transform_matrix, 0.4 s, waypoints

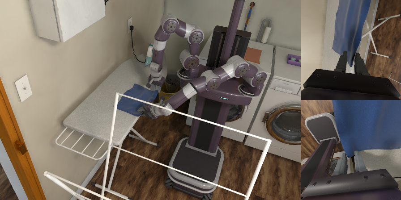R 106 -368 911, -28 -2 -96, -1 -100 2, 25. L 350 -367 906, -27 -74 -61, 2 63 -77, 25. Camera 1424 83 1945, -73 -27 -63, -39 92 5
right matrix: 0.961 -0.014 -0.277 0.106 -0.020 -1.000 -0.018 -0.368 -0.277 0.022 -0.961 0.911; gripper: 0.025
left matrix: -0.963 0.019 -0.269 0.350 0.220 0.634 -0.742 -0.367 0.156 -0.773 -0.615 0.906; gripper: 0.025

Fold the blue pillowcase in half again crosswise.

right matrix: 0.955 0.136 -0.263 0.122 0.127 -0.991 -0.053 -0.375 -0.268 0.018 -0.963 0.948; gripper: 0.030
left matrix: -0.966 -0.123 -0.228 0.345 0.093 0.656 -0.749 -0.342 0.242 -0.744 -0.623 0.939; gripper: 0.030
